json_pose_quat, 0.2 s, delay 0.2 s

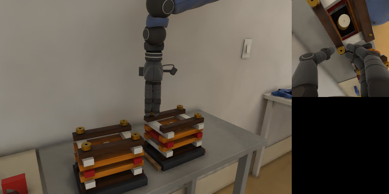R 714 -172 183, 0 1 -100, -67 74 0, 33, tips 0 -28 176, 15 27 178, -15 27 178. Base. Camera 261 379 456, 63 -72 -31, -75 -66 2
{"arm": {"position": [0.714, -0.172, 0.183], "rotation": [0.003, -0.360, 0.933, 0.002], "gripper": 0.033, "thumb": [0.000, -0.028, 0.176], "index": [0.015, 0.027, 0.178], "middle": [-0.015, 0.027, 0.178]}, "base": [0.000, 0.000, 0.000]}

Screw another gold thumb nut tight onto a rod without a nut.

{"arm": {"position": [0.714, -0.170, 0.184], "rotation": [0.004, -0.685, 0.729, 0.003], "index": [0.015, 0.028, 0.178]}}
